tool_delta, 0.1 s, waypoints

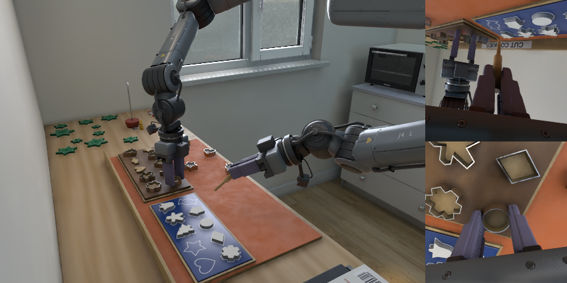R -122 460 826, 0 100 0, 53 0 85, 35. L 46 367 687, -85 46 24, -28 -1 -96, 11. Base. Camera 499, -1 39 92, 100 3 0

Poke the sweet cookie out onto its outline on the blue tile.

R500500500500500500505 L501500500500500500489 B500500500
